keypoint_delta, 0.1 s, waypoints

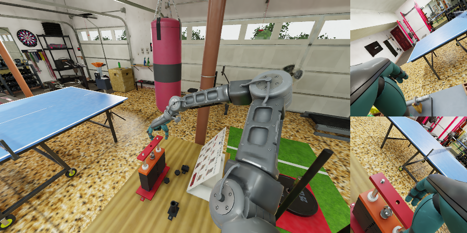R -87 452 558, 0 100 2, -100 0 4, 62, tips 15 9 125, 24 85 126, 7 85 125, -10 40 66. L -367 437 -401, -39 92 4, 92 39 -8, 96, tips 15 12 123, 21 -106 124, 4 -106 125, -13 -107 122. Base. Head -85 30. Camera 803, 0 50 87, 100 0 0

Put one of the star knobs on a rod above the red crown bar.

R539501510499500526497500472t500500500i500500500m500500500r500500500 L500500500500499501500500499 B499500500 E501500
